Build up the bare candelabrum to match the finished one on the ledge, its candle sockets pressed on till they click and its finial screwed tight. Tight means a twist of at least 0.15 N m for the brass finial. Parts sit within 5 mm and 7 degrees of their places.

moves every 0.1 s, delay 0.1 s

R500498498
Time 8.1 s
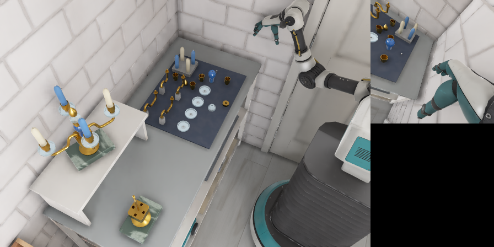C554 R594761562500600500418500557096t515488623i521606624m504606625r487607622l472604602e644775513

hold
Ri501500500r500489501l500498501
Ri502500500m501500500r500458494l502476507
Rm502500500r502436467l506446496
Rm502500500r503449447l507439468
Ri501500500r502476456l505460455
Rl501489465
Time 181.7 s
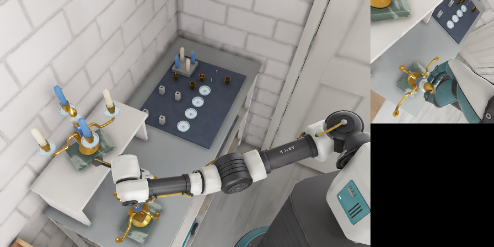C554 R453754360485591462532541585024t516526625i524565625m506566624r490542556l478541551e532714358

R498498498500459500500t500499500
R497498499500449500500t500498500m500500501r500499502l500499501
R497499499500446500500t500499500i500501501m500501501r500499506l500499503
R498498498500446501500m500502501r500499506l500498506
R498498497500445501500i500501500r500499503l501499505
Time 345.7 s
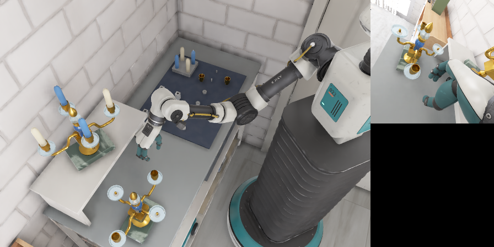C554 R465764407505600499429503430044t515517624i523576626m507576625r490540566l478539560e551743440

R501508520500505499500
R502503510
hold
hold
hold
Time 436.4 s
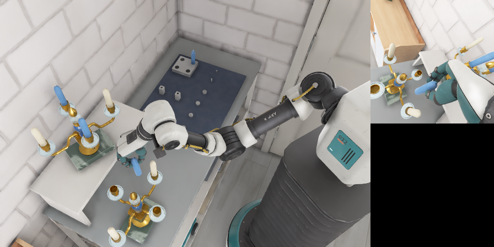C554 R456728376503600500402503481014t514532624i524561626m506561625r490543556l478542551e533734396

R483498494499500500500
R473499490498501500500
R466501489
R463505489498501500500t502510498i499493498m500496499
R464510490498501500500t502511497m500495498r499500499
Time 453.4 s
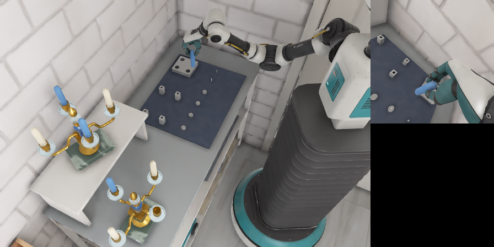C554 R503758529505600502405505530013t514532625i524560626m506560625r490542556l478541551e590751512

B498548568
B498551573
B497554578
Rt502512497i499491497r500501500 B497555579
B497554577
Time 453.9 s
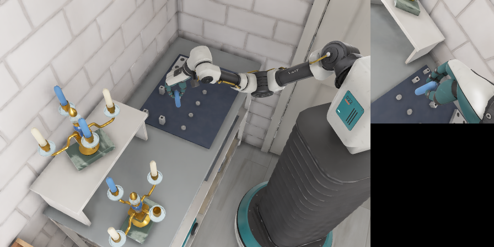C554 R486758465505600503400505504013t514532625i524560626m506560625r490542556l478541551e576751472

B497553575
B498549570
B498544563
B498539556
B499532546
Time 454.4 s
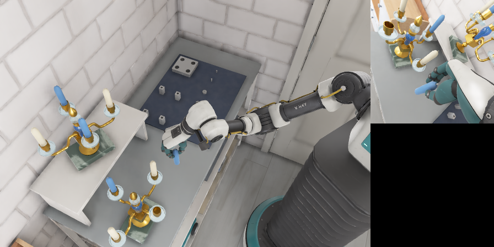C554 R488758396504600505403505477012t514532625i525560626m506560625r490543556l478541551e572751428

B500525536
B500516523
B500507511
hold
hold
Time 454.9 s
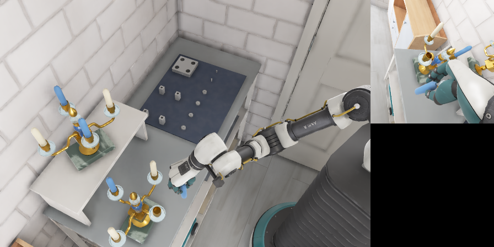C554 R495758366503600505406505466012t514532625i525560626m506560625r490543556l478541551e574751408

hold
hold
R504496496500500500500
R503497498
hold
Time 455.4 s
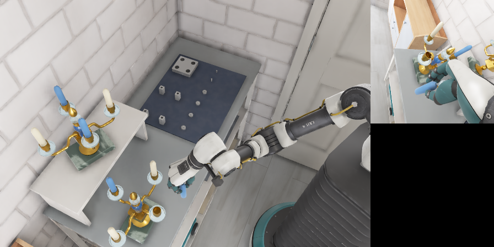C554 R494758367503600505406505466012t514532625i525560626m506560625r490543556l478541551e574751408

hold
hold
hold
R500488498t503513496i497491497
R496478496499502501500
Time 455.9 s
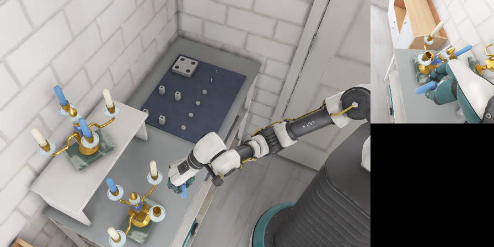C554 R494758367503600505406505466012t514532625i525560626m506560625r490543556l478541551e574751408

R488469493498504501500
R481467489498506501500
R475467484497507502500t502511497i499491497m500497498
R472469479497507503500t501509497i499492497
R473471475497506503500t501511497
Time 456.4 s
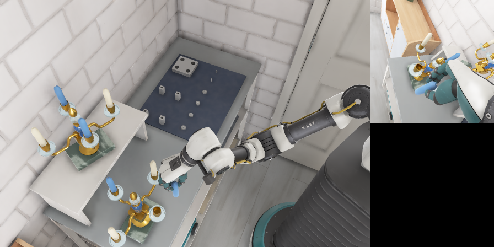C554 R486744363502600501404502474012t515532625i524560626m506559625r490543556l478541551e566742397

R475474473498506503500t501512497i498491497m500496499
R481486476499505503500t502513496
R488499481500503503500
R495507490
R499508497t502512497
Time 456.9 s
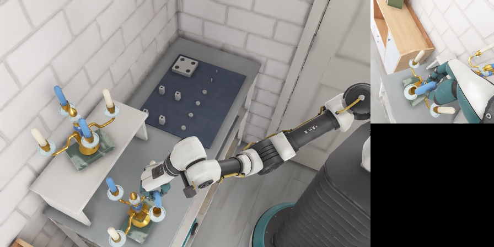C554 R474736350498600498402498483012t515532624i524560626m506559625r490543556l478541551e562730380

R501505500
R502501500
hold
hold
hold
hold
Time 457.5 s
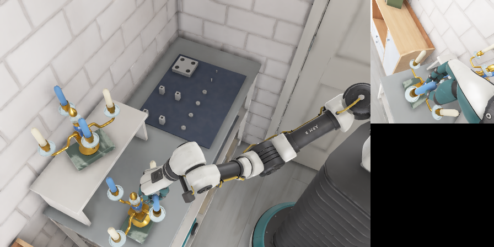C554 R473739349497600498402497483012t515532625i524560626m506559625r490543556l478541551e563731380

R501499500
R502502500
R502503500
R502504499
R502504499
R502504500
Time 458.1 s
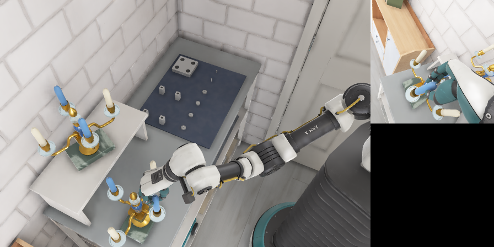C554 R473741349497600498402497483012t515532625i524560626m506559625r490543556l478541551e563732380

R501503501
R501502501
R502501500
R502500500
R502500499
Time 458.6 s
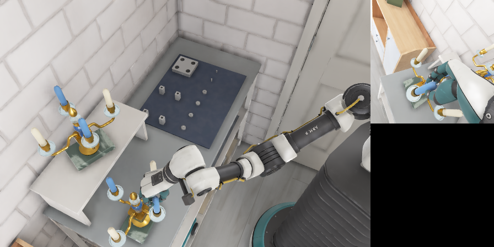C554 R473743349497600498402497483012t515532625i524560626m506559625r490543556l478541551e564733381

R502501500
R502501500
R501501500
R501502500
R501503500
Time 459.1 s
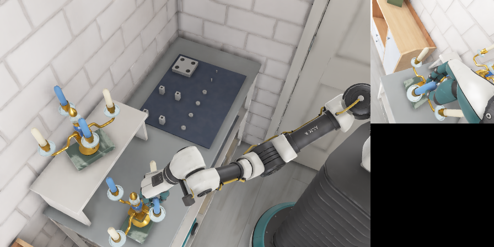C554 R473745349497600498402497483012t515532625i524560626m506559625r490543556l478541551e564734381

R501503501
R501502501
R501502501
R501502500
R501503500
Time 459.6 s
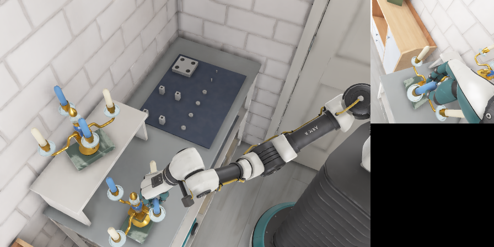C554 R472747350497600498402497483012t515532625i524560626m506559625r490543556l478541551e564735381

R502503500
R502502500t501512497m501496498
Rt500510497i498492497
R501500500t500509498i498493498m500497499
Rt501510498
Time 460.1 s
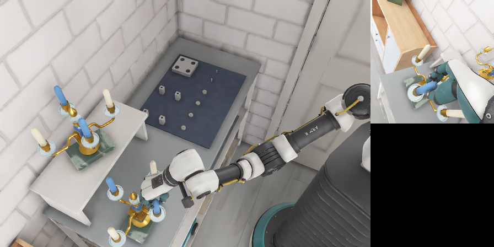C554 R472749350497600498402497483013t515532625i524560626m507559625r490543556l478541551e565736382

R501498500t501511497i499492498
Rt502513496i499492497m500496498
hold
Rt502512497i498491497
hold
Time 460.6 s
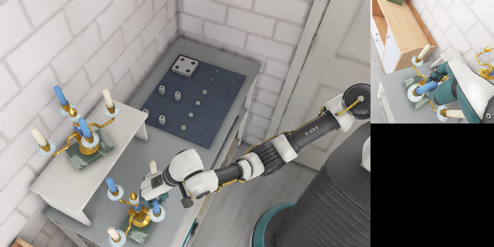C554 R472749350497600498402497483012t514532625i524560626m506560625r490543556l478541551e565735382

hold
Rt502511497i498492497
Rt501505499i499496499m500498499
Rt500499500i500501500m500501500
Rt500498500i500503500m500503500
Rt500496500i500504500m500505500
Rt500489499i500513499m500512500r500499502l500499501
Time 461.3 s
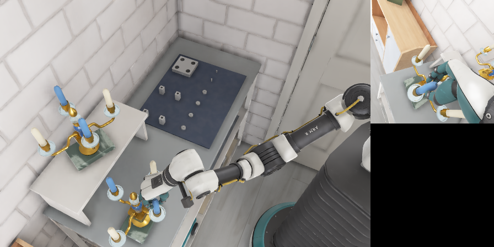C554 R472749350497600498402497483017t514530625i524562626m506562625r490543556l478541551e565736382

R502498499t501490499r500497504l500499503
Rt501494499i499508499m500507500r500498506l501497504
Rt501499500i499502500r500499503l501499505
Rr500500502
Ri500499500r500500502l500500502
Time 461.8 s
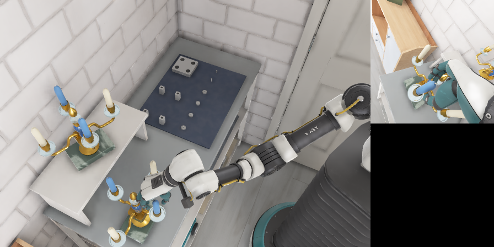C554 R472749350497600498402497483037t515521624i524573625m506573625r490540562l479539556e565736382

Ri500499500l500500502
R502497500r500500502
R502493500r500500502l501500502
R502487500r500500502
R502477500r500500502
R502468500
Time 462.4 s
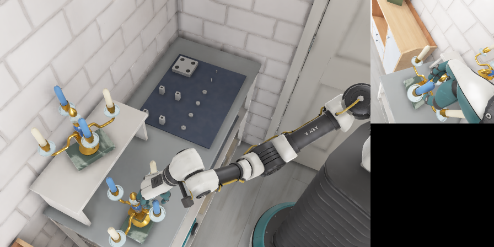C554 R472747350497600498402497483036t515521624i524572625m506573625r490540565l479539559e564735381

R508460498
R518457494
R531461490
R541471488499501500500
R548481490498502499500
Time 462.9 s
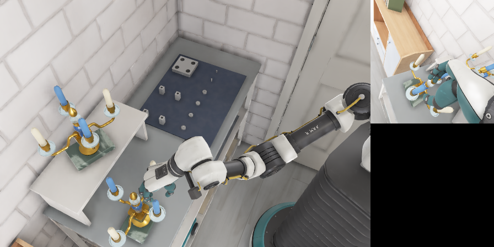C554 R479729348497600498402496483036t515521624i524572625m506573625r490540566l479539559e563729377

R549489493497502498500
R544494496497502498500
R536497498498502498500
R523498499
R511499499
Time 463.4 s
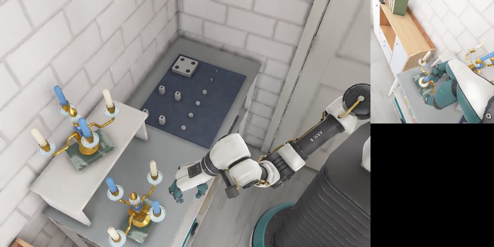C554 R501723344498600493401497487036t515521624i524572625m506573625r490540566l479539559e571737372

hold
R501499500
hold
hold
hold
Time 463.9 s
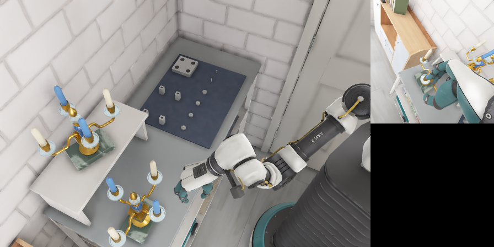C554 R503723344499600493401498487036t515521624i524572625m506573625r490540566l479539559e571738371

hold
hold
hold
hold
hold
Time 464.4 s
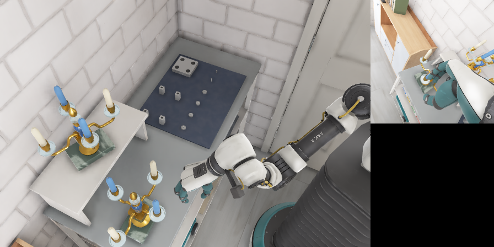C554 R503723344499600493401498487036t515521624i524572625m506573625r490540566l479539559e571738371

hold
hold
hold
hold
hold
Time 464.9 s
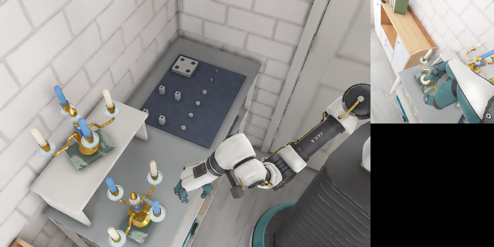C554 R503723344499600493401498487036t515521624i524572625m506573625r490540566l479539559e571738371

done
